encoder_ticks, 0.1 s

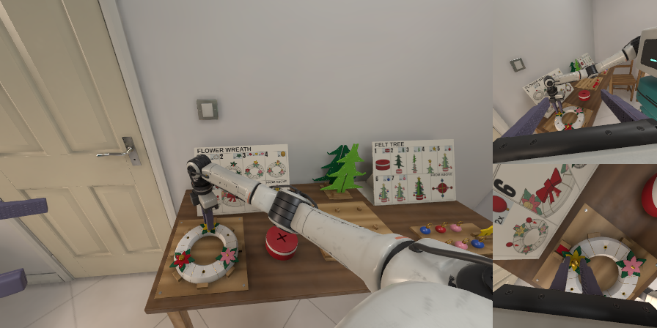R joints 62 16 -47 51 -133 97 117, 606 -209 829, 0 0 -100, -100 7 0, 25. L joints 43 36 -9 107 -68 86 -38, 437 97 1164, 3 -96 -28, -100 -2 -3, 128. Torso joints 370. Base. Head -36 30. Camera 143 -53 1364, 70 -51 -50, -59 -81 0
2755,2225,1513,2633,540,3151,3378,25,2532,2452,1951,3260,1271,3023,1618,128,370,0,0,2048,1639,2390

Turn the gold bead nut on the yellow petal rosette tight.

2770,2238,1467,2635,582,3135,3096,25,2532,2452,1951,3260,1271,3023,1618,128,370,0,0,2048,1640,2391
